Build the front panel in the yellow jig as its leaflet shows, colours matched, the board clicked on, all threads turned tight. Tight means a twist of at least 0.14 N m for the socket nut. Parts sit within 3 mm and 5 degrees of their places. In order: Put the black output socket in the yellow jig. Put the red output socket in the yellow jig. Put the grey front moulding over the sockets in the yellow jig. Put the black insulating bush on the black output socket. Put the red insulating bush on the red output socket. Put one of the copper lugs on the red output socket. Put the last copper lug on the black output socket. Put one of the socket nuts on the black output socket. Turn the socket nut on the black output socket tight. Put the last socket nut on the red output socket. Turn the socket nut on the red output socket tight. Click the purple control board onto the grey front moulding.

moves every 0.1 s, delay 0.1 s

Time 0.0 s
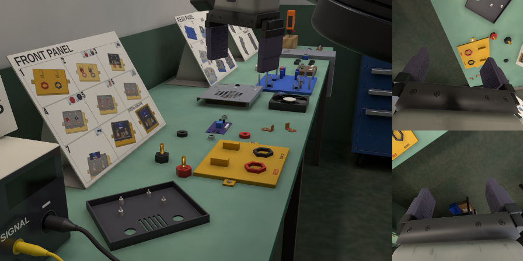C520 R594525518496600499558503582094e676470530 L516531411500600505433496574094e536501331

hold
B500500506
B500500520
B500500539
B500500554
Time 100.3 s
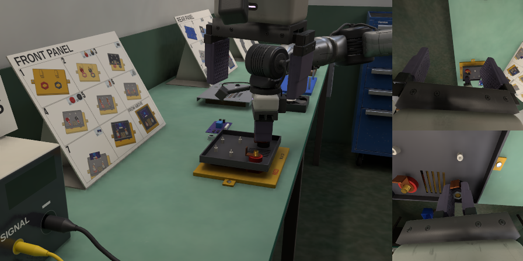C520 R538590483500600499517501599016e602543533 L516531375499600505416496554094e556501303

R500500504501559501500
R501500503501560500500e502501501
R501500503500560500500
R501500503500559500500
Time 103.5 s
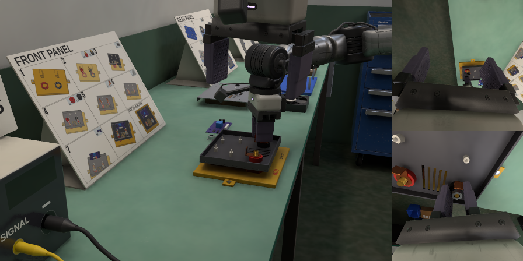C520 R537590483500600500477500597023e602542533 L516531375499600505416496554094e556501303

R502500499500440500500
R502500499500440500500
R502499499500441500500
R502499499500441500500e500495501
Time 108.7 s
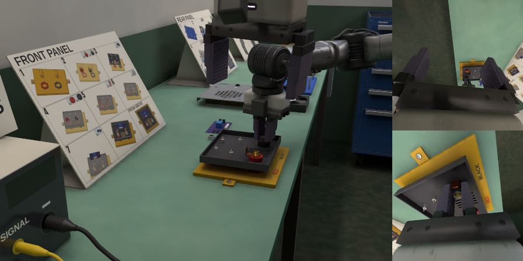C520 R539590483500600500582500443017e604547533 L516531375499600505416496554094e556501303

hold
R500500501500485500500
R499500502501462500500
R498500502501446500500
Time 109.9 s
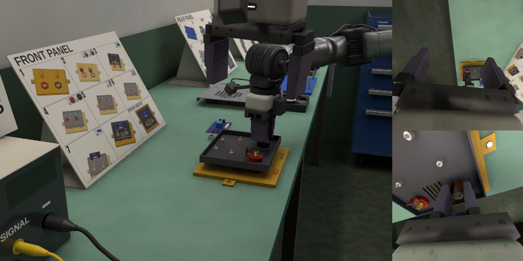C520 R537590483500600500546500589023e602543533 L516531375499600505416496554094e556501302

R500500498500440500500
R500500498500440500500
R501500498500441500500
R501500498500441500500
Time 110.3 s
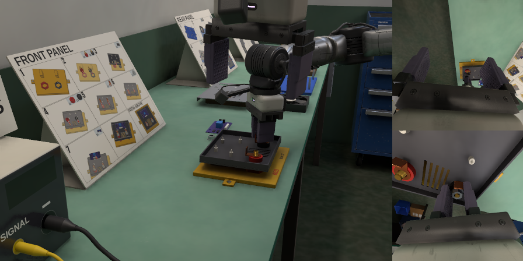C520 R537590483500600500464500593023e602543533 L516531375499600505416496554094e556501303

R502500499500441500500e499493501
R502500499500441500500
R502499499500440500500
R502500499500440500500
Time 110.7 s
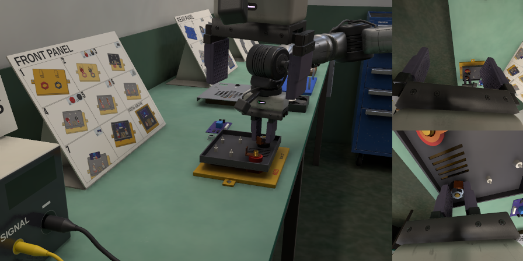C520 R538590482500600500407500537023e602540533 L516531375499600505416496554094e556501302

R502500500500441500500
R502500501500456499500
R501500501500478499500
R500500500
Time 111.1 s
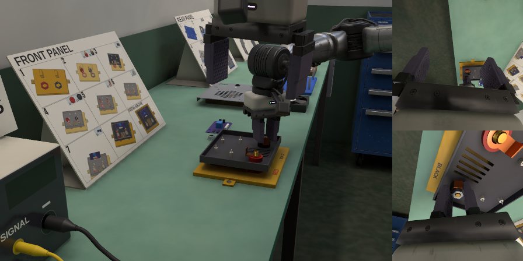C520 R539590482500600500408500461023e602540534 L516531375499600505416496554094e556501303

R500500499500499500486
hold
R500500500
hold
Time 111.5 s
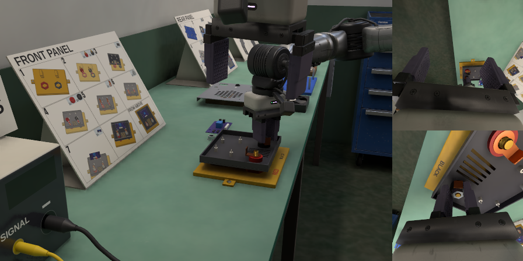C520 R539590482501600500410501456023e602540533 L516531375499600505416496554094e556501302

hold
hold
R500500500500501500500
R499500500500515500500
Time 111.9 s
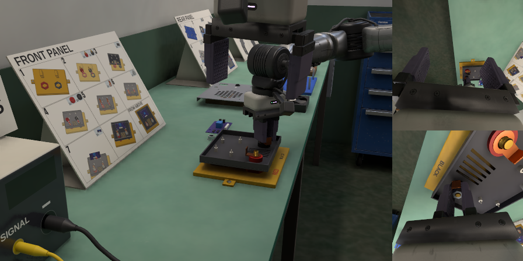C520 R539590482501600500410501456016e602540533 L516531375499600505416496554094e556501302

R499500500500536500500
R498500500500551500500
R498500500500556501500
R498500501500557501500e500500500
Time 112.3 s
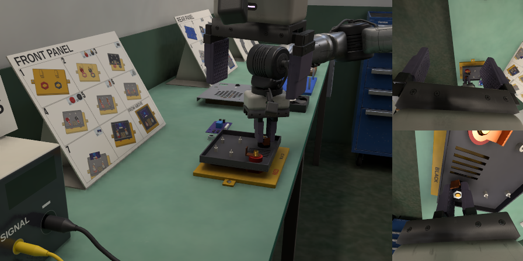C520 R538590482501600500400501497016e602541533 L516531375499600505416496554094e556501303

R498500501500558500500
R497500502500558500500
R498500502500558500500
R498500502501557501500
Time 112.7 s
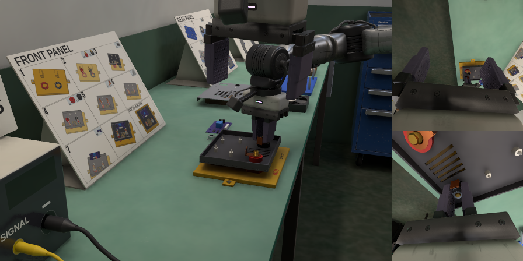C520 R538590482501600499429501570016e602541533 L516531375499600505416496554094e556501303

R498500503501557500500
R498500503500557500500
R499500503500558500500
R499500503501544501500
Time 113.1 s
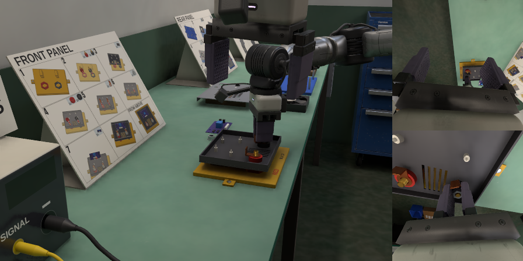C520 R538590483500600499501501600016e602543533 L516531375499600505416496554094e556501303

R499500502501523501500
hold
hold
R499500502500500500510
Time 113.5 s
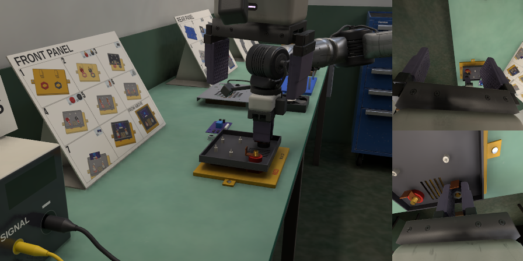C520 R538590483500600500539500592016e603544533 L516531375499600505416496554094e556501303

R499500502500500500507
hold
R499500501
hold
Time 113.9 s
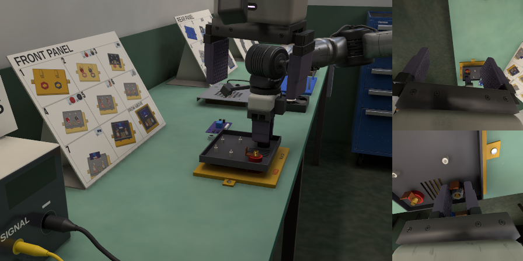C520 R537590483500600500540500592026e603544533 L516531375499600505416496554094e556501303

R505500497e502496502
R512500494
R513500495
R507501497
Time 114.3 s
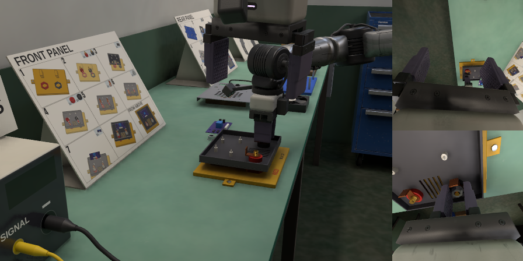C520 R539590482500600500540500592023e603543533 L516531375499600505416496554094e556501302

hold
R499500500500500500477
hold
hold
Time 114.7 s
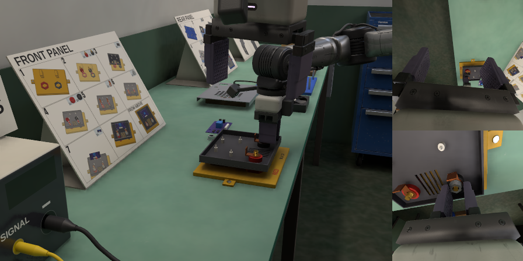C520 R541590482500600500540500592023e604543534 L516531375499600505416496554094e556501302

hold
hold
hold
hold
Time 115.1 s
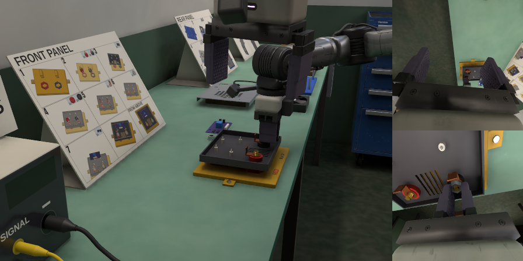C520 R541590482500600500539500592016e604543534 L516531375499600505416496554094e556501302

R500500500500505500500
R500500499500513500500
R499500499500518500500
R499500499500520500500
R499500499500520500500
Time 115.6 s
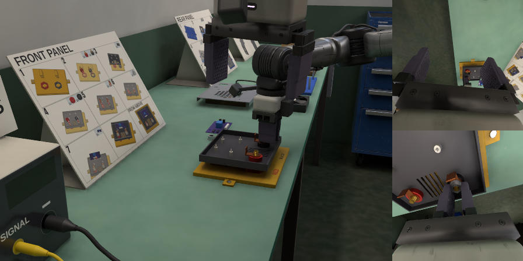C520 R541590481500600500552500585016e604544534 L516531375499600505416496554094e556501302

R499500499500520500500
R498500499500520500500
R498500499500520500500
R498500499500520500500
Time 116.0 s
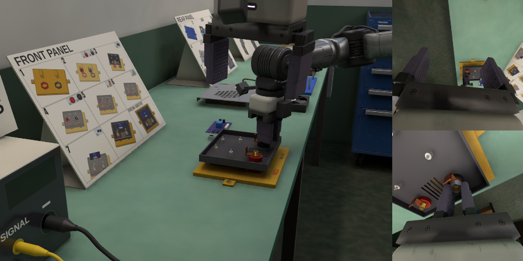C520 R540590480500600500574500568016e603545533 L516531375499600505416496554094e556501302

R498500499500521500500
R498500499500521500500
R498500499500520501500
R498500500500515501500
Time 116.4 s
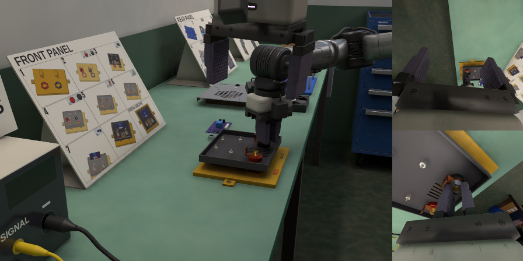C520 R540590480500600500589500545016e602546532 L516531375499600505416496554094e556501303

R499500500500509500500
hold
hold
R500500500500501500510
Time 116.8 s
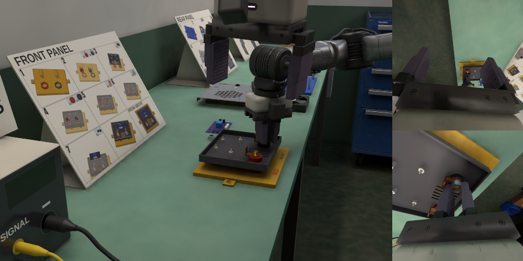C520 R539590480500600500595500533016e602546532 L516531375499600505416496554094e556501302

R500500500500501500505
hold
hold
R500498499
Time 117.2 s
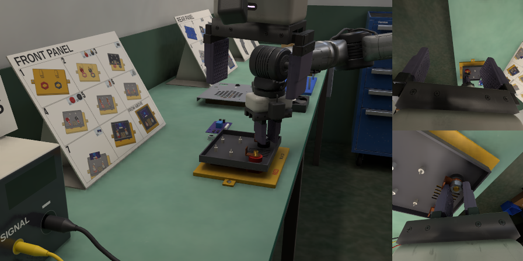C520 R539590480500600500595500532021e602546532 L516531375499600505416496554094e556501302

R500489497
R498480498500498500500
R489477509500493500500
R479482523500488500509
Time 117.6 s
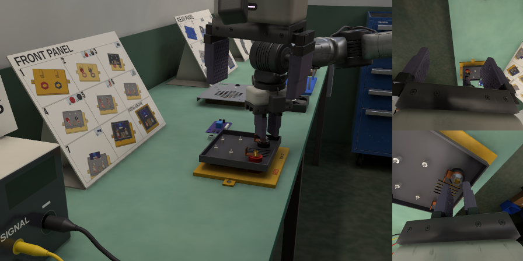C520 R539585479500600500594500534021e601545532 L516531375499600505416496554094e556501302

R471489533500485500500
R467495538500484500500
R465499538500483500500
R465503538500483501500
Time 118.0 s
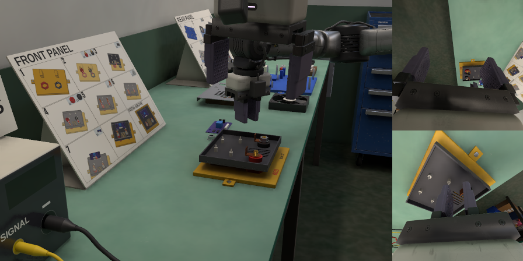C520 R527581493500600500585500553025e599542531 L516531375499600505416496554094e556501302

R466509537500483501500
R469515536500483501500
R474522531500484500500
R478526525501485500500
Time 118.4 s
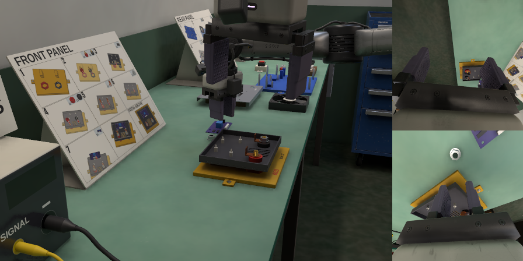C520 R513585507500600499570501571030e594542528 L516531375499600505416496554094e556501302

R484525517501488501500
R490520510501492501500
R496511505
hold
